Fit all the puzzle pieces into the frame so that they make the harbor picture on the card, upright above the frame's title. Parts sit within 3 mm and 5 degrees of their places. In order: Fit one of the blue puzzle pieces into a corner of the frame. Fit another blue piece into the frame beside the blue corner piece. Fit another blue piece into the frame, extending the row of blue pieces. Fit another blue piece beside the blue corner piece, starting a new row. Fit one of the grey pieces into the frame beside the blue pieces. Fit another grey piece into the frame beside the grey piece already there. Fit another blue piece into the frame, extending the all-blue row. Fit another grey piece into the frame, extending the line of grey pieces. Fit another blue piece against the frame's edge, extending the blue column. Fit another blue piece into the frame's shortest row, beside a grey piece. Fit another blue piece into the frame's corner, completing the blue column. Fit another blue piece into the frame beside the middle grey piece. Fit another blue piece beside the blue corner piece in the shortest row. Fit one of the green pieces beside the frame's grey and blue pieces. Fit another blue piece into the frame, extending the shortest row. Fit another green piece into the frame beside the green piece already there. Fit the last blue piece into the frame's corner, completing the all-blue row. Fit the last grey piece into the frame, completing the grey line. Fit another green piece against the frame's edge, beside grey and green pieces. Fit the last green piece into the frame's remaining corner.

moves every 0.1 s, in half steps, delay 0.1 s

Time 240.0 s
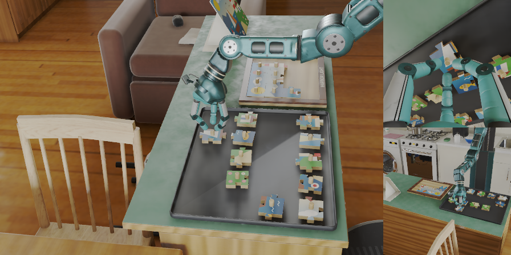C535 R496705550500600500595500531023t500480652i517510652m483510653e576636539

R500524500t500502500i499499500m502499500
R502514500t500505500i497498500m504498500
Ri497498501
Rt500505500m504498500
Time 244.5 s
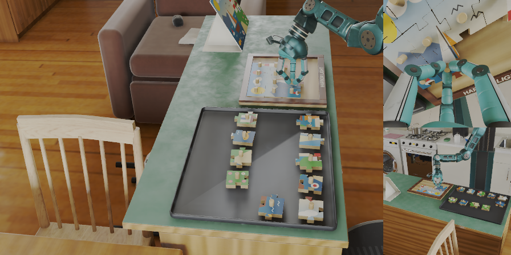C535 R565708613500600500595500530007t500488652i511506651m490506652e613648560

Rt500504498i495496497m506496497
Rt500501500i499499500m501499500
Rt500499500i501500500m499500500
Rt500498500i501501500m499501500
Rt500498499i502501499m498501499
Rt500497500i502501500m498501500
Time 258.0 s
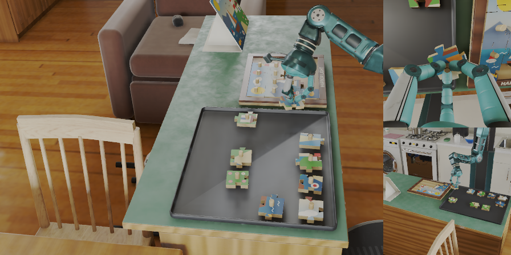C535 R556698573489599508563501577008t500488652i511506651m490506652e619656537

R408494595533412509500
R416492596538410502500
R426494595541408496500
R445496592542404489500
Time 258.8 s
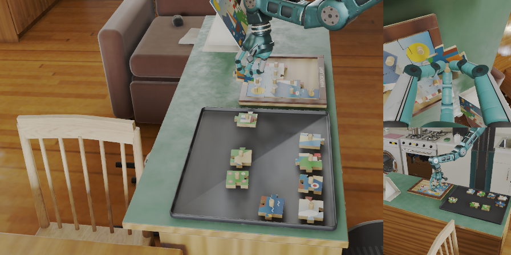C535 R528696613470592525437461568007t500488652i511506651m490506652e583629567

R589506549511400455500
R609510538501406456500
R619512527493412458500
R616514521487422466500
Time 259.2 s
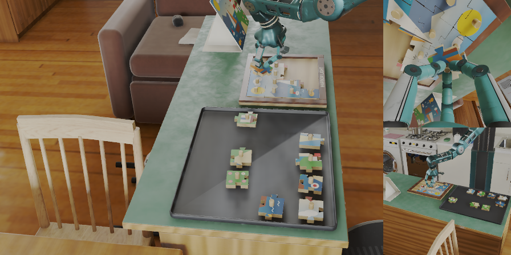C535 R545697624484597515401483502007t500488652i511506651m490506652e584627570

R603514515484436475500
R570518507486458484500
R538522502493478493500
R514522500498492498500
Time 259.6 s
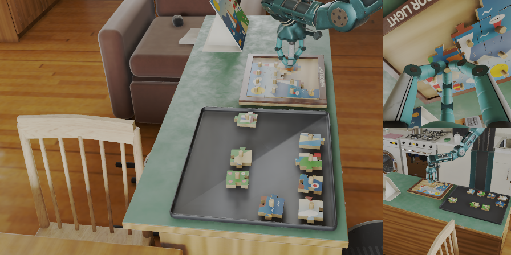C535 R566700627499600501409499458007t500488652i511506651m490506652e593634570

R504518499500498498500
R498510500
hold
hold
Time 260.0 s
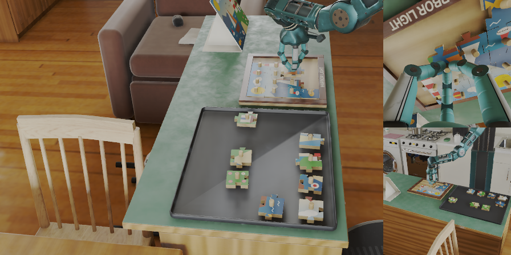C535 R568704627500600500411500454007t500488652i511506651m490506652e594635569

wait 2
R502502498
R502504498
R500508500
R500510500
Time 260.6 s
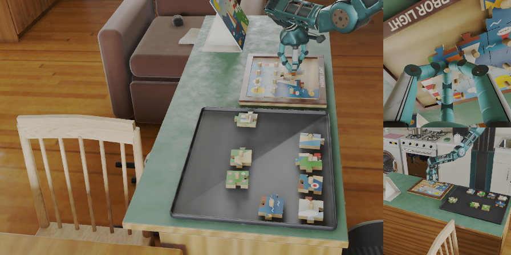C535 R568704627500600500411500455007t500488652i511506651m490506652e594635569

R500512500
R500512500
R500510500
R500512498t500507497i494496497m508495496
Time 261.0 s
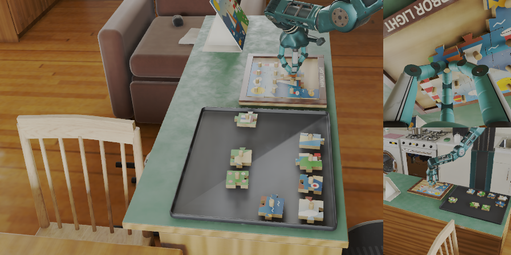C535 R568706627500600500411500455007t500488652i510506651m490506652e594634570

R500512498t500506497i496497498m507495496
hold
hold
R500500500m507496496
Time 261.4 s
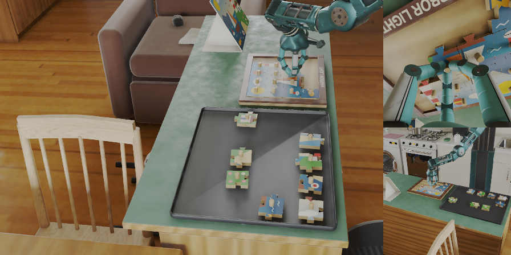C535 R568708627500600500411500455008t500488652i511506652m490506652e593634570

hold
Rt500504499i497498499m505497498
Rt500501500i499499500m501499500
Rt500499500i501500500m499500500
R500500500t500499500i501501500m499501500
Rt500498499i502501499m498501499
Rt500497500i502501500m498501500
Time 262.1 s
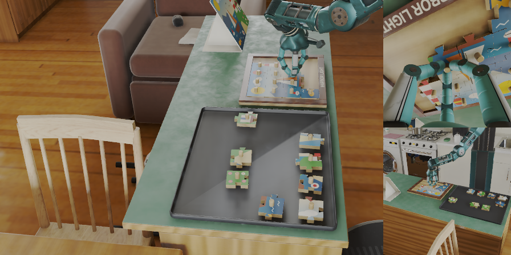C535 R568708627500600500411500455011t500487652i512507652m488507652e593634570

Rt500495500i504502500m496503500
hold
Rt500497500m497502500
hold
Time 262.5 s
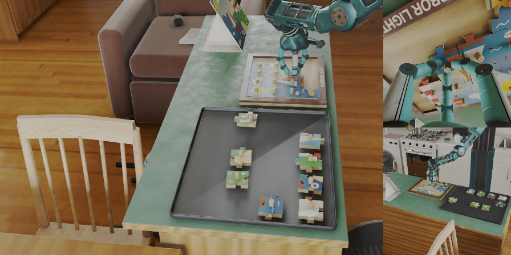C535 R568708627500600500411500455019t500482652i516509652m484509652e593634570

Rt500499500
Ri501501500
R500498500
R500496500
R500492500
R500486500
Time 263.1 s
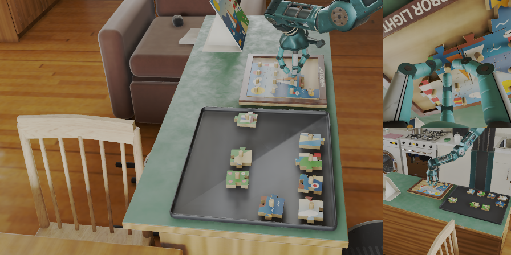C535 R568708627500600500411500455022t500481652i517510652m483510652e593634570

R498478498
R493470493
R475470480500494502500
R441480454502484502500
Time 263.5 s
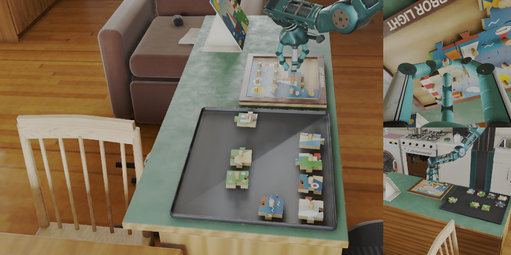C535 R567703626500600500411500454022t500481652i517510652m483510652e594635569

R410490427502476502500
R398496407502472502500
R397500394502472502500
R403500387500470502500
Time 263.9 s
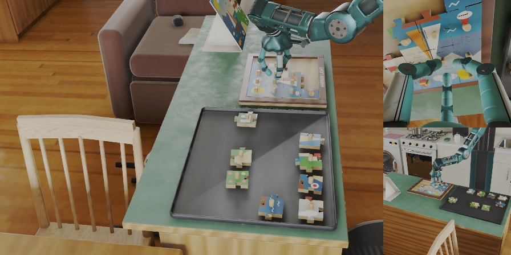C535 R548701610498600501421499439022t500481652i517510652m483510652e589637560

R410500382500470502500
R419500375500470502500
R428500369500470502500
R437500364500470502500
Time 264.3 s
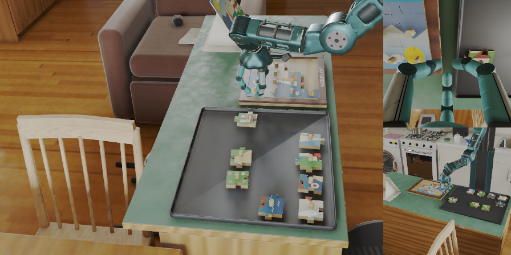C535 R530701584497600502436499423022t500481652i517510652m483510652e582638547

R445500362498470502500
R456500359498470500500
R464500357498470500500
R473500354498468500500
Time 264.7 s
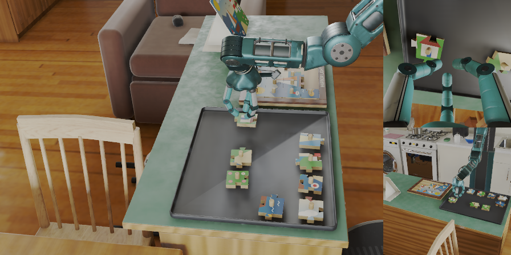C535 R519701554497600501454499411022t500481652i517510652m483510652e578639532

R483500353498468500500
R493500353500470500500
R503500353500470500500
R514500352498468500500
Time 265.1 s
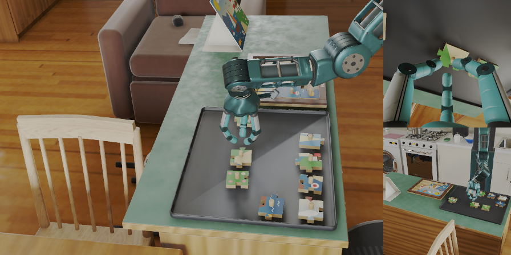C535 R516701523497600500476500403022t500481652i517510652m483510652e578639518

R524500354498468498500
R533500355498470498500
R541498361500470498500
R544500377500472498500
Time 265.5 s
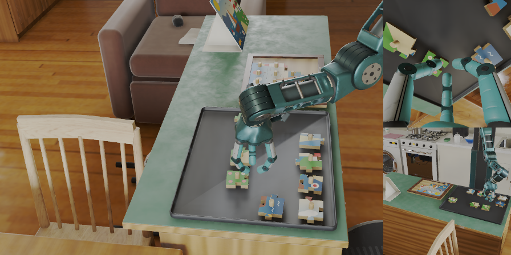C535 R521701491498600500499500400022t500481652i517510652m483510652e581638503

R540502401500478498500
R528508438498486498500
R515514470498492498500
R506516491
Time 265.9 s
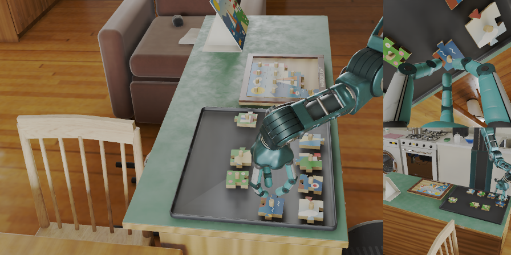C535 R529702473499600500513500401022t500481652i517510652m483510652e586637493

R500514498
hold
hold
hold
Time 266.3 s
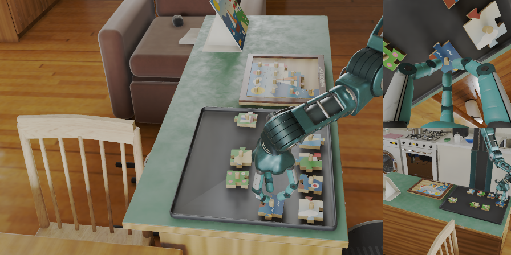C535 R529704472500600500514500401022t500481652i517510652m483510652e586637492

hold
R500514502
R500526502t500502500i499499500m502499500
R500530500i498499499m502499499
R500524500t500505498i494496497m507496497
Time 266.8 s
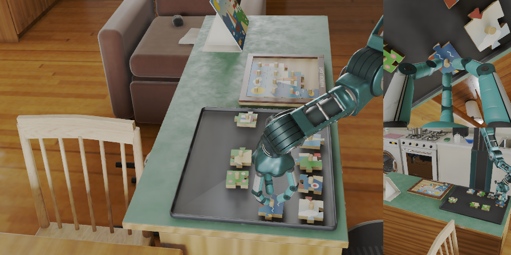C535 R529707473500600500514500401022t500481652i517510652m484509652e585637492

R502514500t500503500i497498500m503498500
Rt500503501i499499502
R500500500t500502501i500500502m501499502
Rt500504501i497498501m503498501
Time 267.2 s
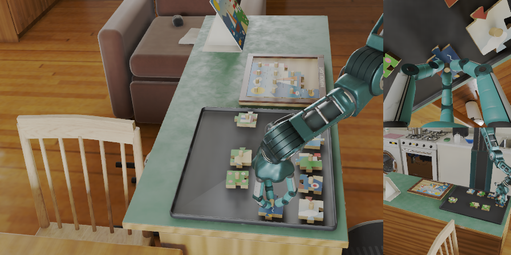C535 R529710473500600500514500401013t500485652i514508652m488507652e584636491

Rt500501500i499499500m501500500
Rt500504498i495497497m504497497
Rt500505497i495497497m505497496
R500498500i495497497
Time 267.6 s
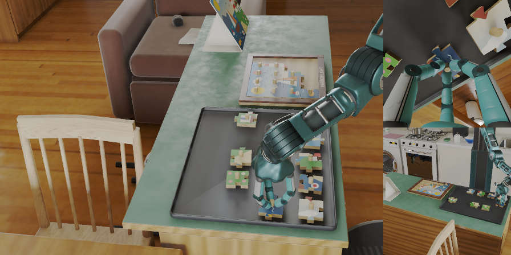C535 R529710473500600500514500401010t500487653i512507652m489506652e584636491

R500484500t500505497i495497497m506497497
R500470502
R496456510
R490452525496500499500
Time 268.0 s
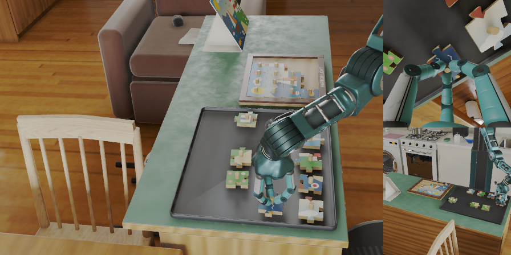C535 R529707473500600500514500401008t500488652i511506651m489506651e585637492

R474464563490500500500
R461480605484500499500
R460490635484498499500
R466494648486496502500
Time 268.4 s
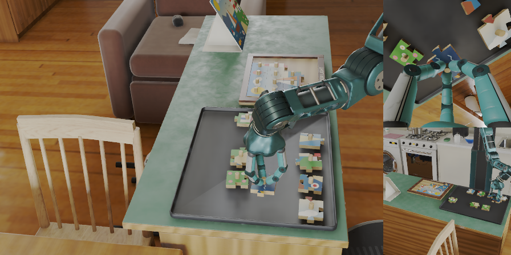C535 R524699485500600493514493401008t500488652i511506651m489506651e586641501

R481498655487496504500t500505498i495497497
R493498655491496505500i495497498
R508496651495498505500m506496497
R518496651497498506500
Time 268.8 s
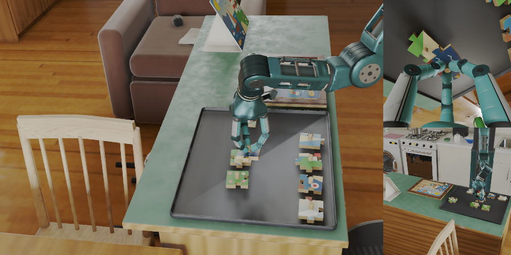C535 R519699517499599483517483403008t500488652i511506651m489506651e588646518

R532498651501496506500
R543498647503496505500
R556498643506498503500t500506497i493496496m507496496
R565500638506498503500t500507497i492496496m508495496
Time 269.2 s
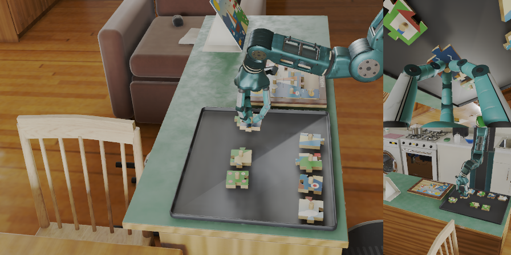C535 R525698549495598482520483403008t500488652i511506652m490506651e596650531

R576500632508498501500t500508496i492495495m508495495
R585502627510498500500m508495495
R594502619510500500500m508495495
R602502612512500498500
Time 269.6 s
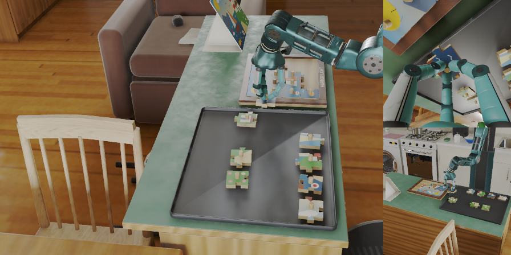C535 R541698578494599486522488403007t500488652i510506651m490506651e605653539

R611504603513500496500
R615504593513500494500
R609504578513502494500
R594506560511502494500
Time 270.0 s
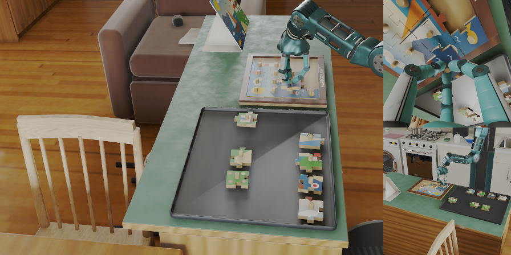C535 R564699601496600494521495402007t500488652i510506651m490506651e616655541

R565512537
R534520518503500496500t500506497i494497497m506496497
R511522506t500505498i496498498m505497498
R502518500502500498500
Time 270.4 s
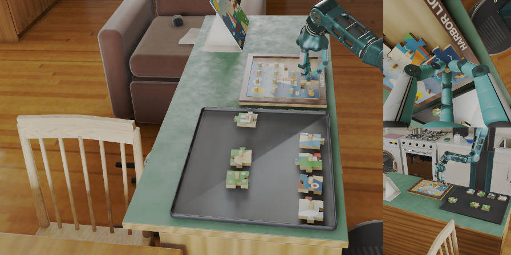C535 R579701610499600499520499402007t500488652i511506651m490506651e621656540

Ri495497498
Rm505496497
hold
R500500500
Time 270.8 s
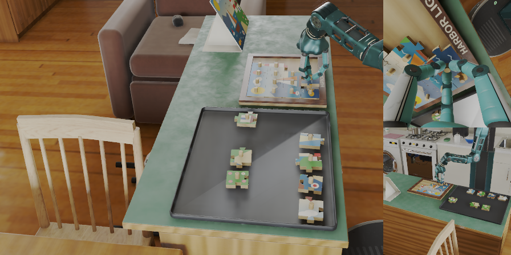C535 R580703610500600500520500402008t500488652i511506652m489506652e621656540

hold
R500502500
R500504500500498500500
R500506500
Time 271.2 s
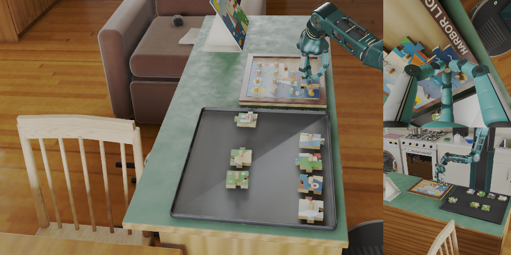C535 R580704610500600500520500402008t500488652i511506652m489506652e621656540

R500510500
R500512500
R500512500
R498510500
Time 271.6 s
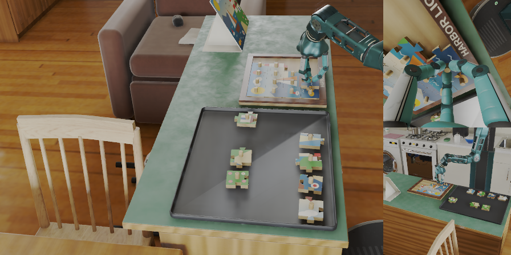C535 R580706610500600500521500402008t500488652i511506652m489506652e621656539

R500510500
R500510500
R500508500
hold
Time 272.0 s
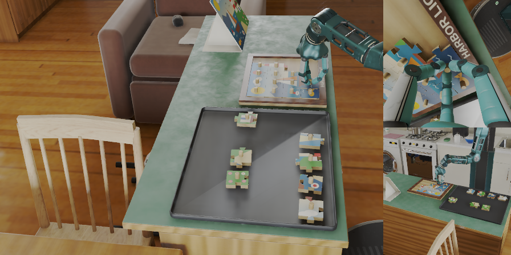C535 R580708610500600500521500402008t500488652i511506652m490506652e621656539

hold
Rt500504498i496498498m504497498
Rt500502499i498499499m502499499
Rt500499500i501500500m499500500
Rt500499500
Rt500498500i502501500m499501500
Rt500498500i502501500m498501500
Rt500495500i504502500m496502500
Ri504502500m496502500
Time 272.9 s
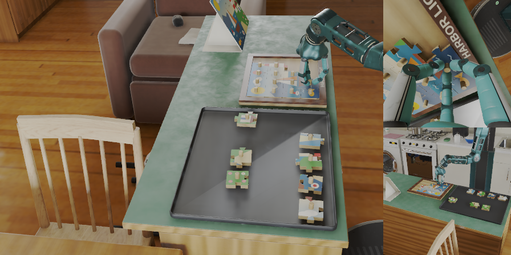C535 R580708610500600500521500402013t500485652i513508652m487507652e621656539

hold
Rt500498500m498501500
hold
R500498500
hold
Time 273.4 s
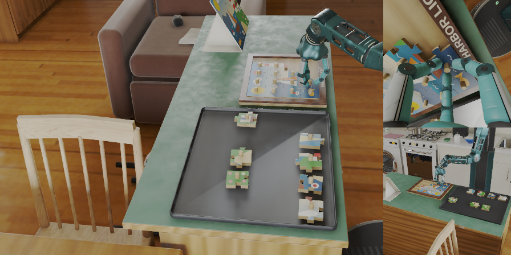C535 R580708610500600500521500402022t500480652i516509652m484509652e621656539

R500496500
R500496500
R500488500
R500482500
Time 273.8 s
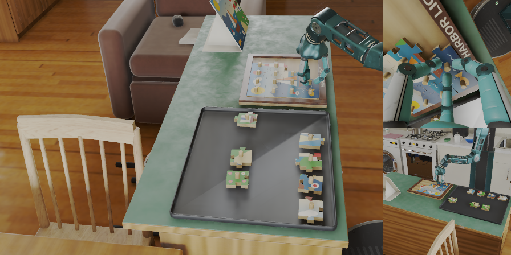C535 R580708610500600500521500402022t500480652i516510652m484509652e621656539

R495474495
R490468486498500500500
R470474459496498499500
R445486424494496501500
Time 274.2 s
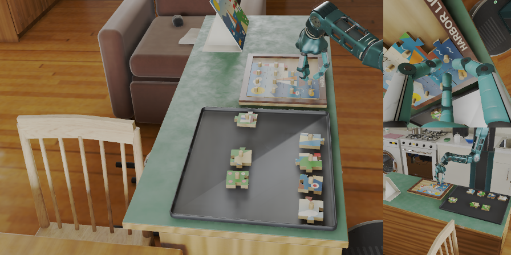C535 R578702608500600500521500402022t500480652i516510652m484509652e621656539

R434494396492496499500
R434498384492496499500
R441500375492496499500
R450500372492498499500
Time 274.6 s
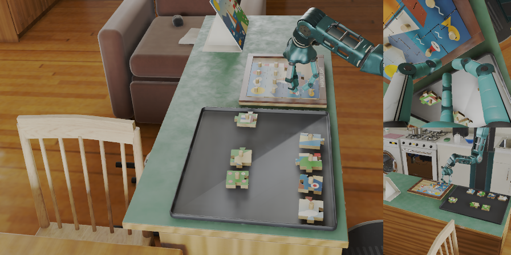C535 R564701586501600495524495403022t500480652i516510652m484509652e620657534

R460500370
R469502365494500497500
R478502363496500497500
R488500360498500498500
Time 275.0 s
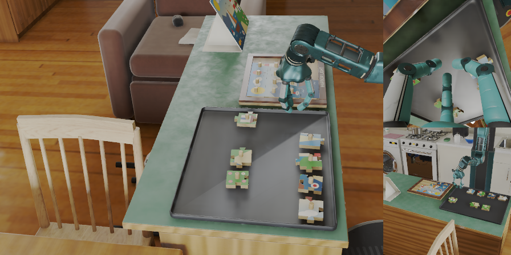C535 R556700557502600492525492403022t500480652i516510652m484509652e621658528

R502500361502502498500
R512500362506502501500
R520502374508502503500
R526502391508502503500
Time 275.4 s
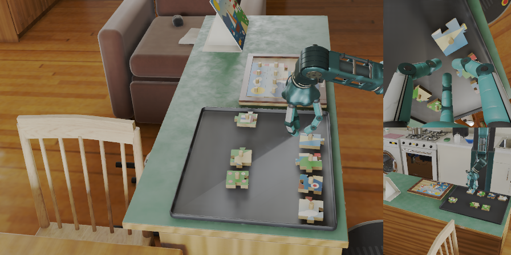C535 R557700528502600496524496403022t500480652i516510652m484510652e623658523

R523508423506502503500
R513514456
R505518483
R501516496
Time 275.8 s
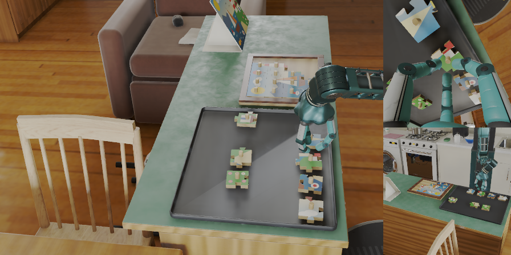C535 R561702514500600500523500403022t500480652i517510652m484510652e625658521

R500510500
R500504500500500500500
R500500500
hold
hold
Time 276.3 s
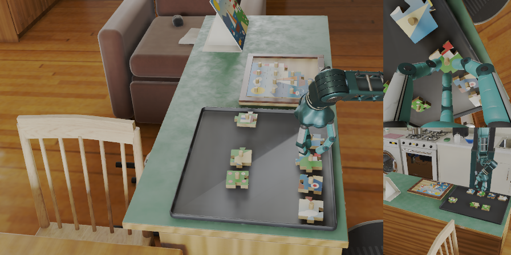C535 R561704514500600500523500403022t500480652i517510652m484510652e625658522

R500510500
R500524500t500501500
R500528500i499499500m501499500
R500526500t500505498i494497497m506497497
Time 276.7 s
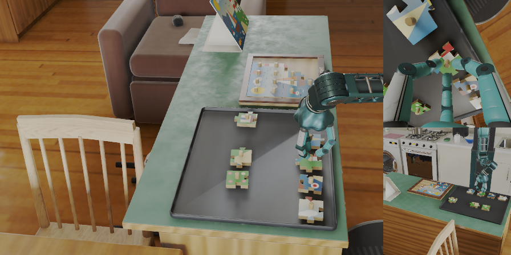C535 R561707514500600500523500403022t500481652i516510652m484509652e626658522

R500516500t500503500i498499500m502499500
Rt500504501i498499501m502499501
Ri499500502m501500502
Rt500504500i497499501m503499501
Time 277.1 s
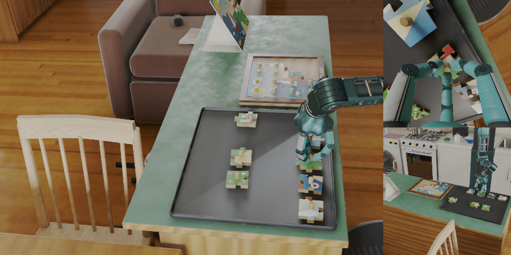C535 R561710514500600500523500403015t500485652i514508652m486508652e626658522

Ri496498500m504498500
Rt500504498i496498498m504498498
Rt500507497i492496495m508496495
Rt500509496i490494494m510494494
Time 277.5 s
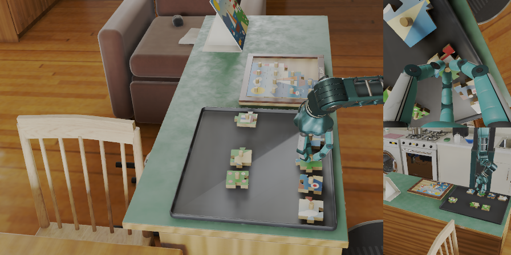C535 R561710514500600500523500403009t500488652i511507652m489507652e626658522

R500488500
R500474500
R495458503500504502500
R490450511499510506500
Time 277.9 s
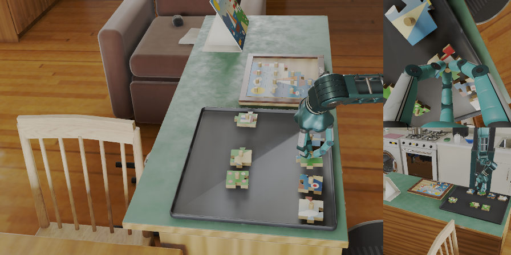C535 R561706514500600500522500403007t500489652i511506652m489506652e626658522

R474454536497532518500
R455468568495556532500
R441480588492574539500
R436486597491584543500
